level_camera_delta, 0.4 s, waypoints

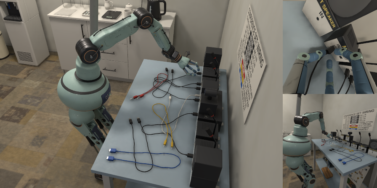R 386 976 1482, 80 57 -20, 6 -41 -91, 28, tips 0 -20 146, 21 10 146, -20 10 147. Base. Camera 1027, 0 62 78, 100 0 0

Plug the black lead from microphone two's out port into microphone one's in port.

R500500500500500500491t500506501i495499501m505498500
